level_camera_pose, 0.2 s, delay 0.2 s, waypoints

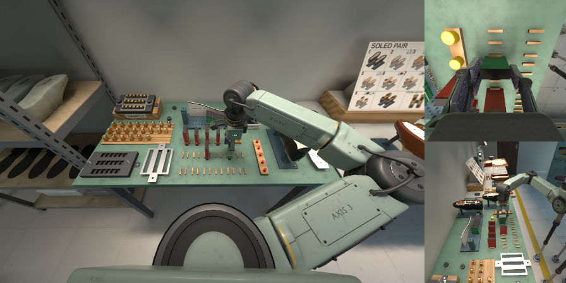R 76 477 367, 0 100 0, 1 0 -100, 52. Base. Head 1 50. Camera 544, 0 77 64, 100 0 0
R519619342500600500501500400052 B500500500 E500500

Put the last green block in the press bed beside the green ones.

R519619342500600500501500400045
